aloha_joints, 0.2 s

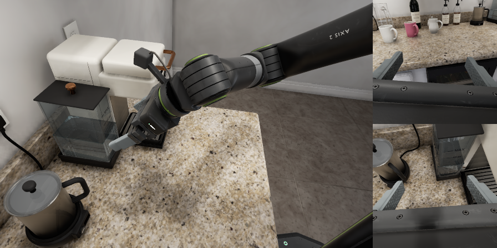R joints 7 49 108 9 -88 -121, 505 -556 1132, 44 -58 -68, -77 -63 5, 110. L joints 14 34 58 -55 69 -111, 573 334 1045, 57 -82 -7, -82 -56 -13, 110. Torso joints 922. Camera 626 -221 1460, -47 -56 -69, -80 60 5
[0.245, 0.585, 1.007, -0.964, 1.206, -1.931, 1.00, 0.125, 0.848, 1.888, 0.154, -1.542, -2.114, 1.00, 0.922]

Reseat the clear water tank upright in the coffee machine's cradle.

done
